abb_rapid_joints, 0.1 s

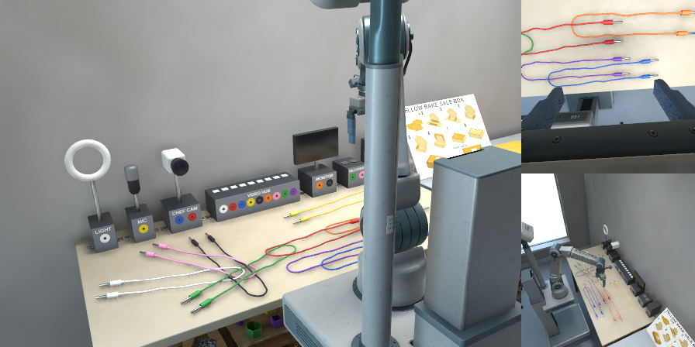R joints 2 7 -32 103 4 71 -35, 420 -218 316, 0 0 -100, 0 -100 0, 110. Torso joints 493. Base. Camera -620 605 703, 85 -38 -35, -43 -90 -6
MoveAbsJ [2.2,7.0,-31.8,102.8,3.9,71.3,-35.1], vmax, fine, tool0;
g_MoveTo 110.0;
Set_torso [493.0];
Set_base [0.0,0.0,0.0];

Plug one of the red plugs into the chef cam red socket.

MoveAbsJ [2.2,7.0,-31.8,102.9,3.9,71.2,-35.1], vmax, fine, tool0;
Set_base [2.1,0.0,-1.0];
